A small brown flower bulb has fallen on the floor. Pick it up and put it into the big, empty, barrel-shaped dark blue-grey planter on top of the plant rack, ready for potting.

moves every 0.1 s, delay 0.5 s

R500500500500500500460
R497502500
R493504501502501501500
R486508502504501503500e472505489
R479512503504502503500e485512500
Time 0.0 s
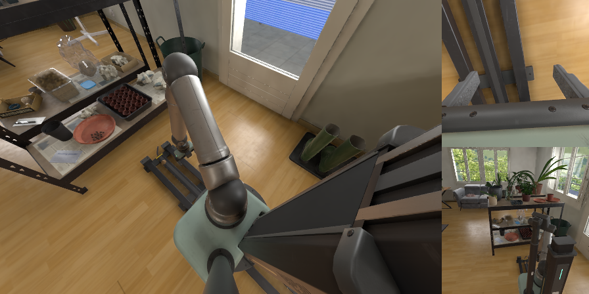C557 R447709364500600503573498568110e468563357

R472517503505503504500e504523516
R465520505508503506500e513532525
R460521507509504508500
R458521506509504508500
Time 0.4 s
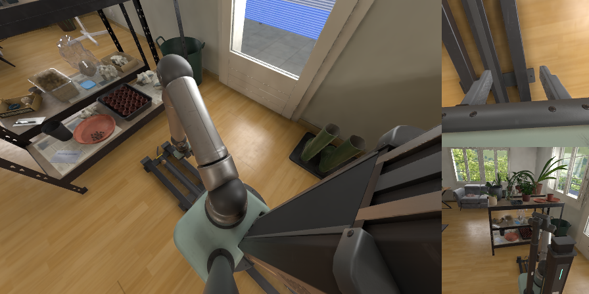C557 R444710365499600506573497568070e465563356

R458522506509504508500
R459523506509504508500
R460523505509503508500
R460522505508503508500
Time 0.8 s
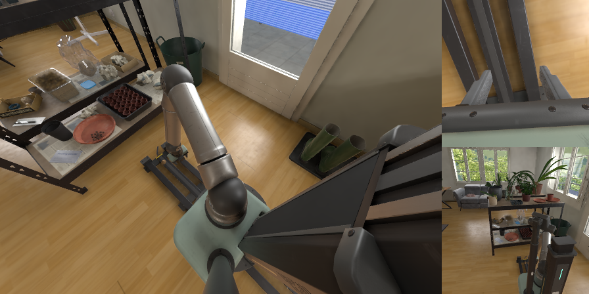C557 R431718366492599515576496564070e463573361

R463520505507503507500
R468517504507503506500
R476513503506502505500
R484509502503501503500
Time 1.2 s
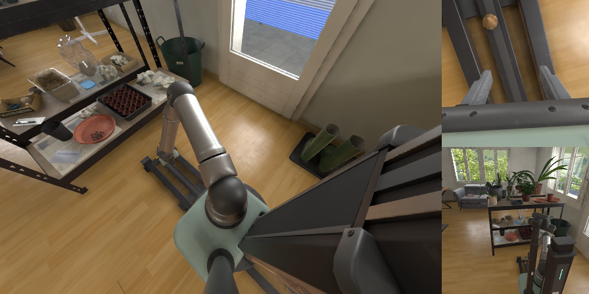C557 R412728369482594529581497559070e462590367

R491505501502500502500
hold
hold
hold
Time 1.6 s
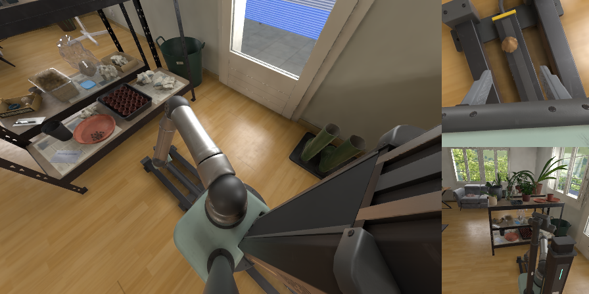C557 R397737371475588539583499555070e455605366

R500502502498500499497
R498503504497500498500
R496505507495500496500e497499498
R495507509492500495500e493496495
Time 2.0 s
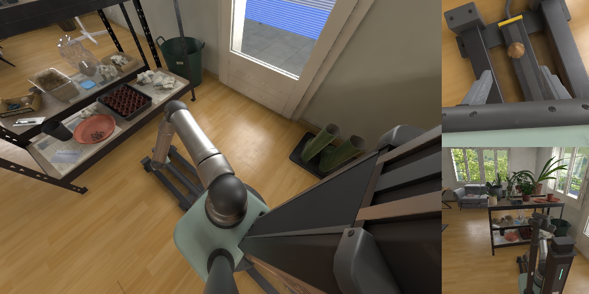C557 R394739372472587542583500555070e453610365

R494508512490500494500e485496490
R493508513490500493500e482499488
R492509513491501493500e488508492
R491512512491501494500
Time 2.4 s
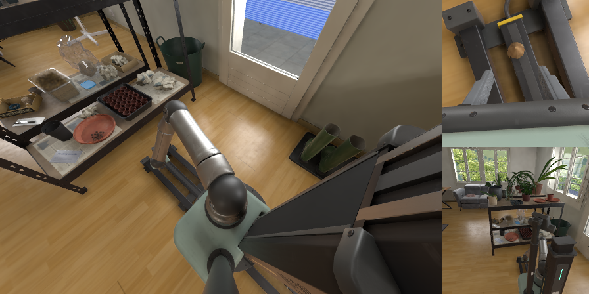C557 R393740373474588539583500555067e452610365

R493516510492500495500
R495518509493499496500
R497519506
R498518504499500499500
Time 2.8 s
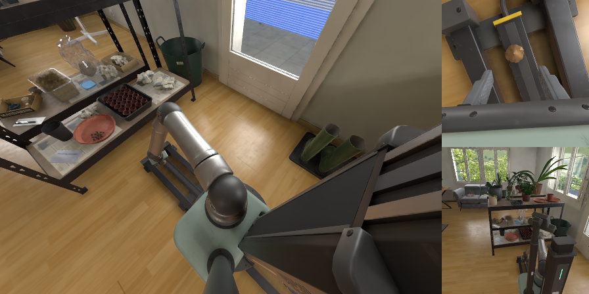C557 R390744378484595526584499555067e447609361

R498517503
R499516503
R499514502
R499511501
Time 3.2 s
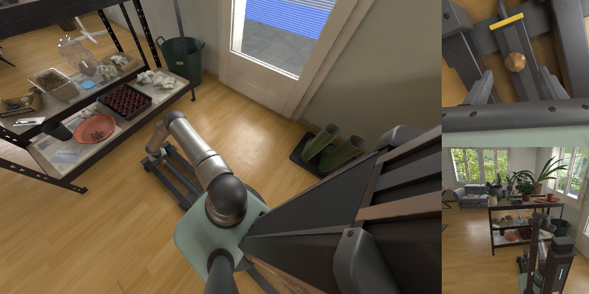C557 R387751383490598515584500555067e449621362

R499506500
hold
R500500501
hold
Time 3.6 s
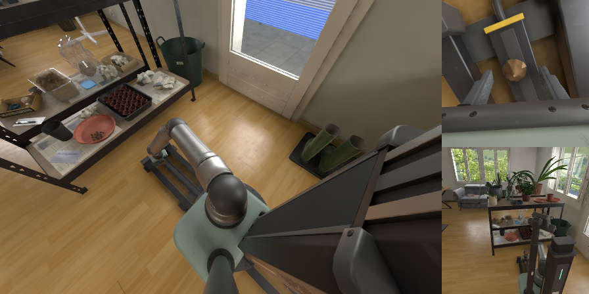C557 R387758384491599515584500555067e449630361

R500500500500500500497
hold
R500500500500500500497
hold
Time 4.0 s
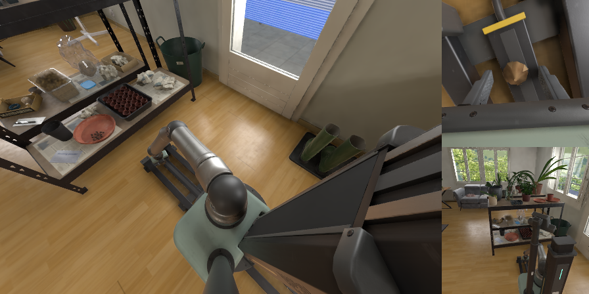C557 R386760384491599515584500555067e448634360

R500500500500500500497
hold
R500500500500500500497
hold
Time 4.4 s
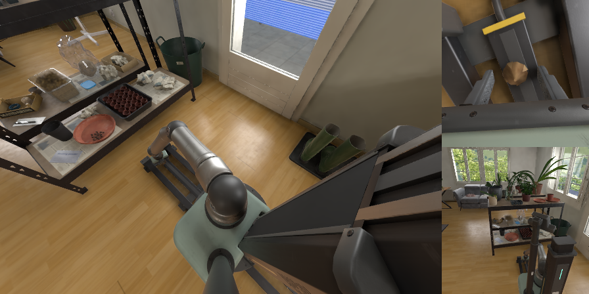C557 R386760384491598515584500555061e448634360

R500500500500500500497
hold
R500500500500500500497
hold
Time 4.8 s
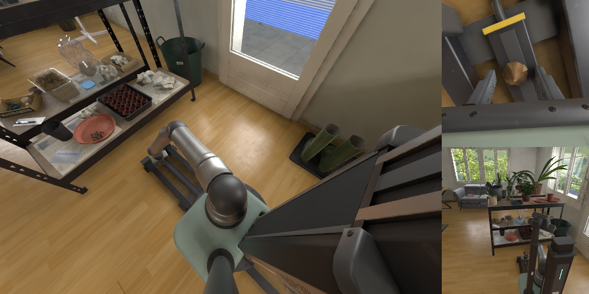C557 R386760384491598515584500555055e448634360

R500500500500500500497
hold
R500500500500500500497
hold
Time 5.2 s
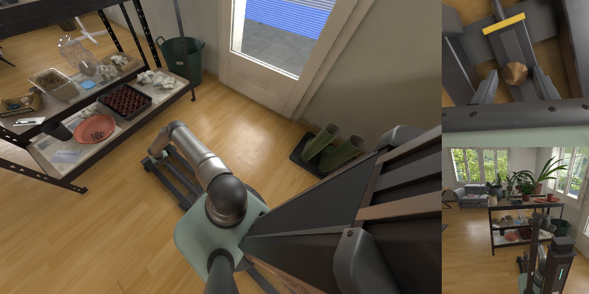C557 R386760384491598515584500555049e448634360

R500500500500500500497
hold
R500500500500500500497
hold
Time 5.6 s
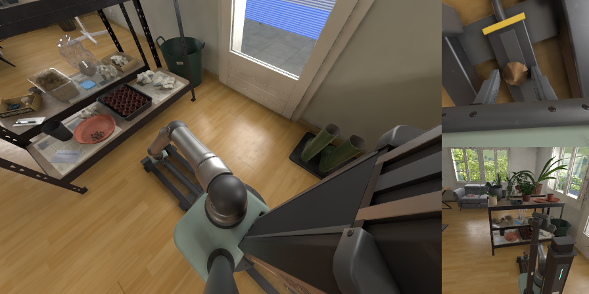C557 R386760384491598515584500555043e448634360

R500500500500500500497
hold
R500500500500500500497
hold
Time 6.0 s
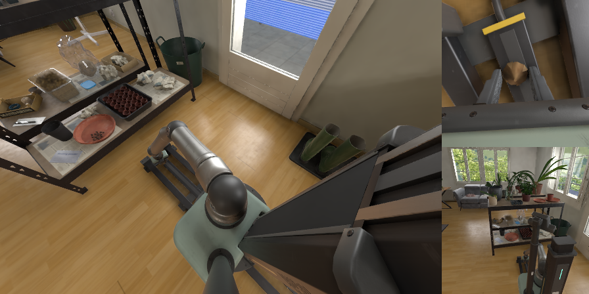C557 R386760384491598515584500555037e448634360

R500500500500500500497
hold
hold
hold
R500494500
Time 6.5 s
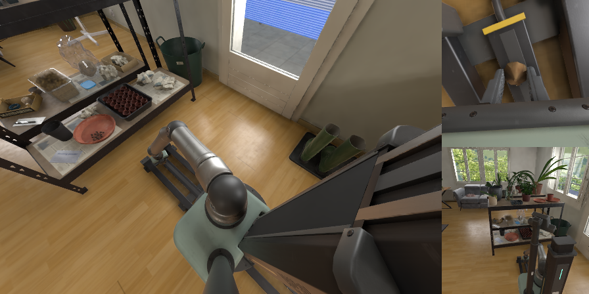C557 R386760384491598515584500555032e448634360

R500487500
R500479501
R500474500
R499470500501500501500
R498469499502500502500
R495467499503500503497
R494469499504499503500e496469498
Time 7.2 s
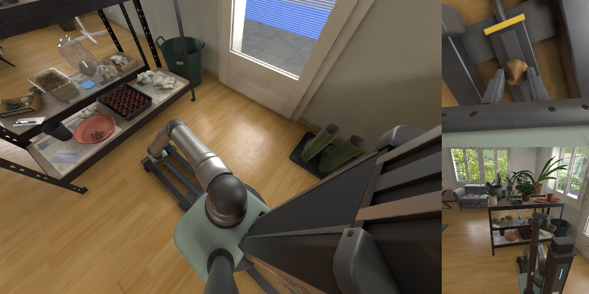C557 R386757384491598515584500555032e448631360

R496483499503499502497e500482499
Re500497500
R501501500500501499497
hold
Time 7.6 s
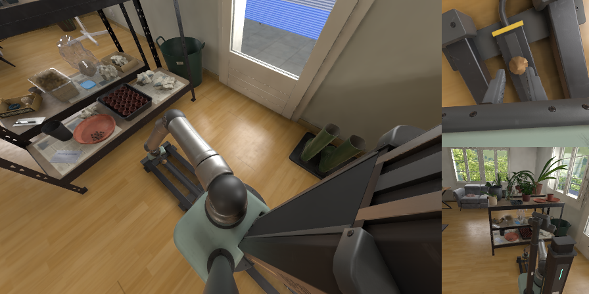C557 R386745384489598517584500555029e449617362

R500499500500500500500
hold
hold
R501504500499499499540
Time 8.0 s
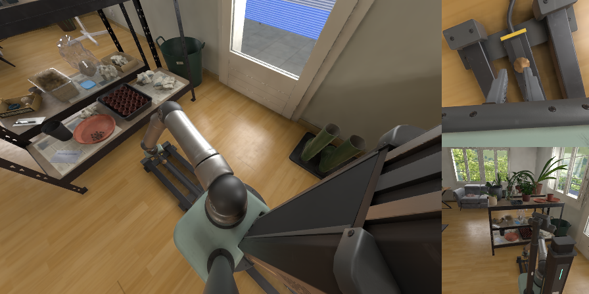C557 R384736384486597521583500555023e448608362

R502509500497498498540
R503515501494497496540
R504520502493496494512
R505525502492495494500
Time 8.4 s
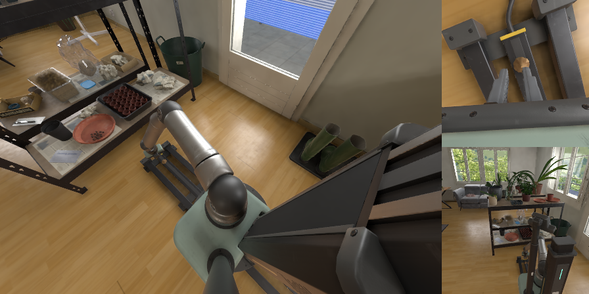C557 R384736384486597521584500555020e448608362

R504527501492495495500
R504526501494497496500
R503523500497498498500
R501520500499499499500
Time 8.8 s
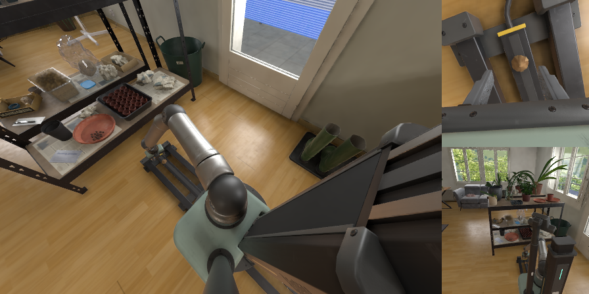C557 R386741384491599514582500558069e450614363

R500517501
R499515500
R500512500
R500507500
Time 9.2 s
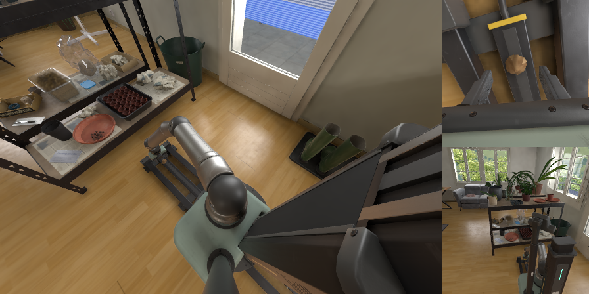C557 R387752385497600503578500563069e452630363

hold
hold
hold
R500500500500500500497
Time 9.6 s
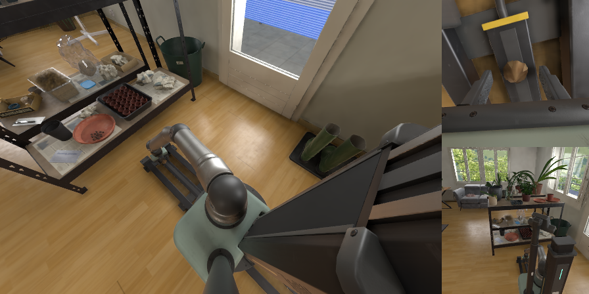C557 R387760385498600503577500563069e451639360

hold
R500500500500500500497
hold
R500500500500500500497
hold
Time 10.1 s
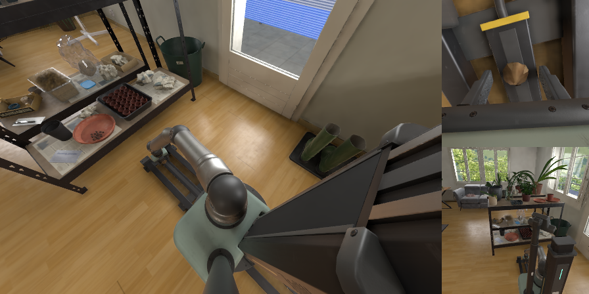C557 R387761385498600503578500563069e450640359

R500500500500500500497
hold
R500500500500500500497
hold
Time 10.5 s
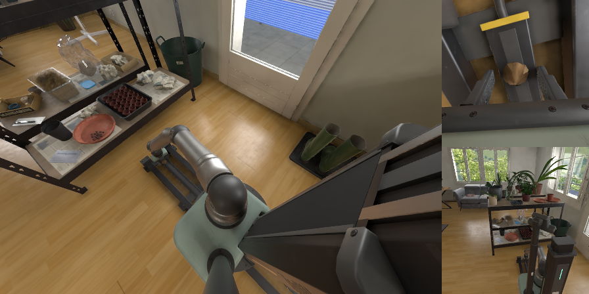C557 R387761385498600503578500563063e450640359

R500500500500500500497
hold
R500500500500500500497
hold
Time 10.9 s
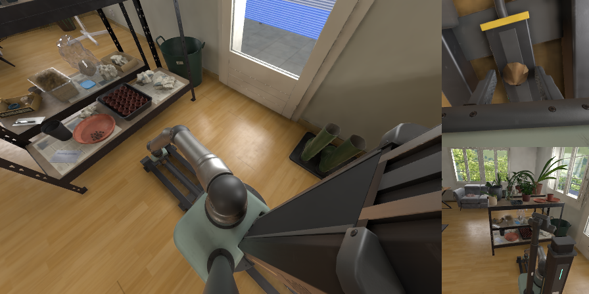C557 R387761385498600503578500563057e450640359

R500500500500500500497
hold
R500500500500500500497
hold
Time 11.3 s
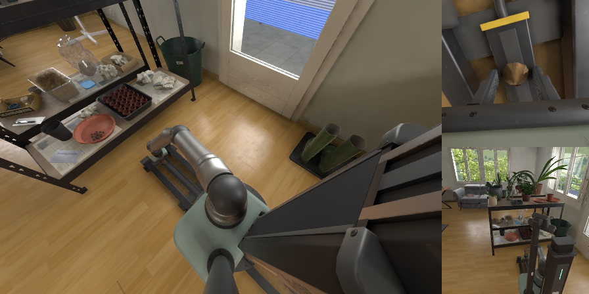C557 R387761385498600503578500563051e450640359

R500500500500500500497
hold
R500500500500500500497
hold
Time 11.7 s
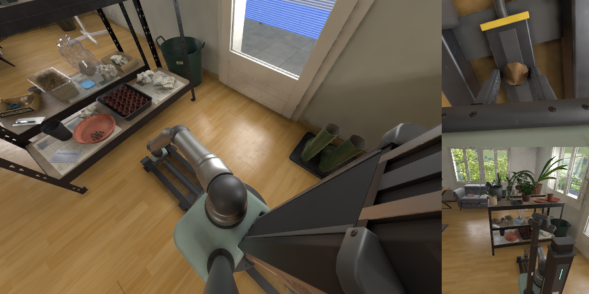C557 R387761385498600503578500563045e450640359

R500500500500500500497
hold
hold
hold
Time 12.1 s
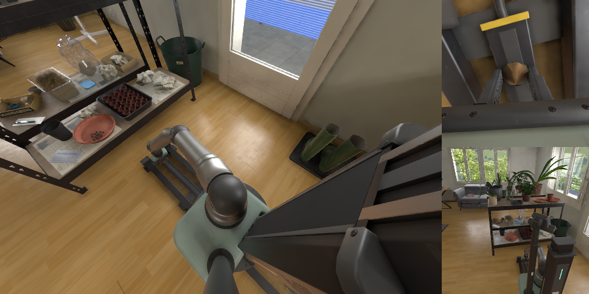C557 R387761385498600503578500563039e450640359

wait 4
R500494500
R500487500
R500479501
R500473500
R498469500501501501500e507472511
R495468500502501502500e506471509
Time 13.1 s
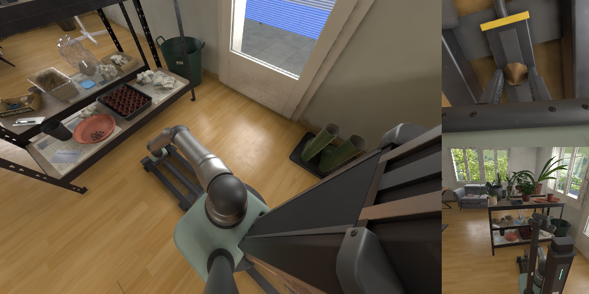C557 R387761385498600503578500563036e450640359

R492466502504502504500
R490464502506502505500
R488462502508503506500
R486460502509503506500
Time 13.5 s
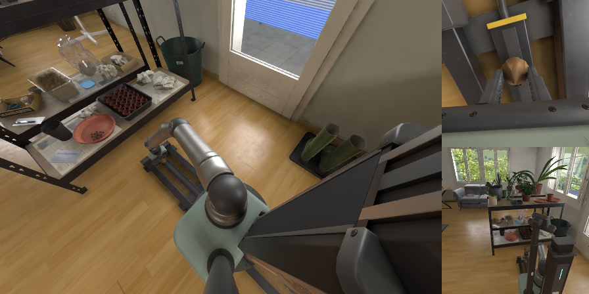C557 R387750385498600503578500563036e451631362

R484457503510504507500
R483456503510504508500e489455485
R482454503511504508500e488456481
R482452503513505508500e487458477
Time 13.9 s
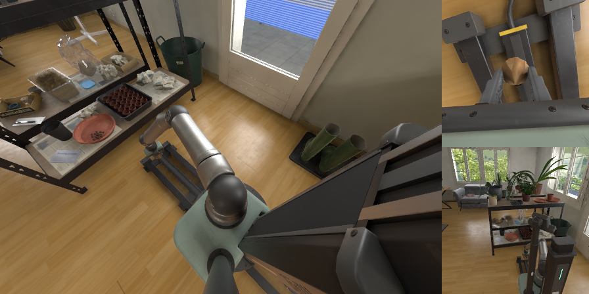C557 R384735386491599511580500561036e452616365

R480450503514505508500
R480450504514505508500
R480448503514505508500
R481447502514505508500e496472480
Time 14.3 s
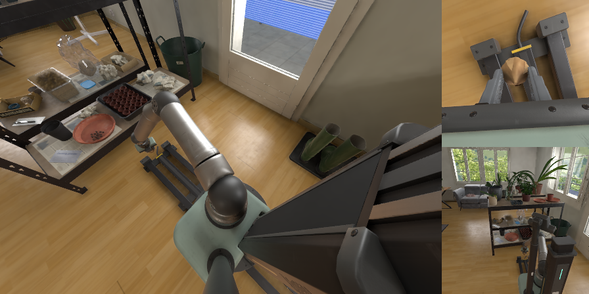C557 R376716387481594527583500556036e448596360

R481446501513504507500e499475482
R482446499512504506500e499476481
R483446497511503505500e500477481
R484446496510502505500e502478481
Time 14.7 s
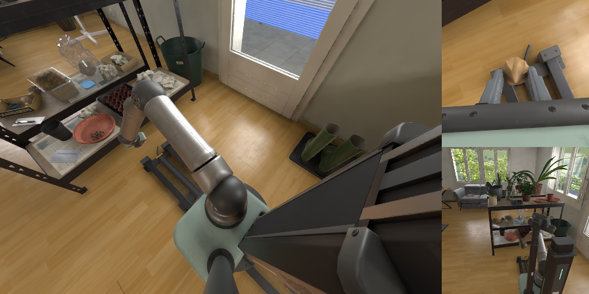C557 R368693389473583548587500550036e442578349

R485447494508501504500e504478482
R486447492507501503500e505478482
R487447492506501503500e506479483
R487447490505499502500e508480484
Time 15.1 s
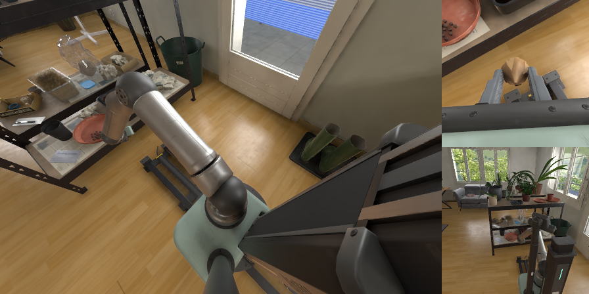C557 R360669389468569565590500544036e441566340

R488447488503499502500e510480485
R489448487502498501500e511481486
R490448486e512482487
R491449484500497500500
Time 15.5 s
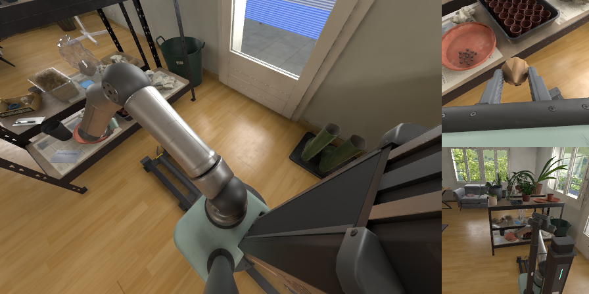C557 R353645386466559573590500543036e443556332

R492449484499496500500
R492449483498496499500
R492450483498496499500
R492450483498496499500
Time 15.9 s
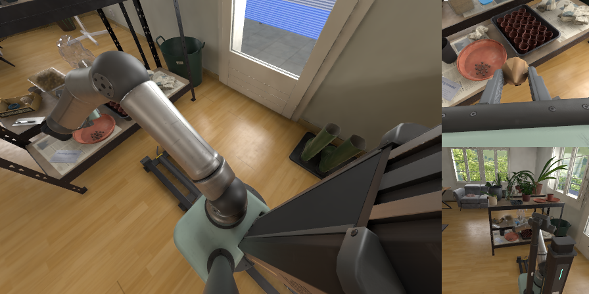C557 R348622380463555575590499545036e447547325

R492449483498497499500
R492451483499497499500e504496496
R493456484499496500500
R494464488499497500500
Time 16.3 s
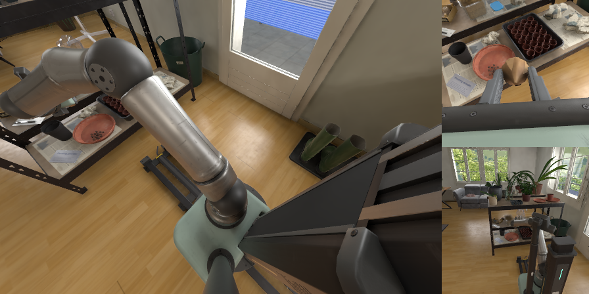C557 R344599373459557572587500550036e453540320

R496474491499498499500
R497484494
R499492498
R499498499
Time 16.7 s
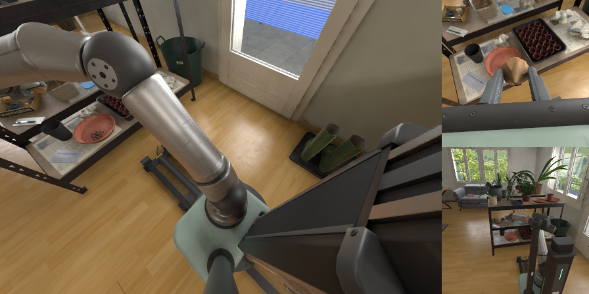C557 R341577365456559568584500554036e456536317

hold
hold
hold
R500498500
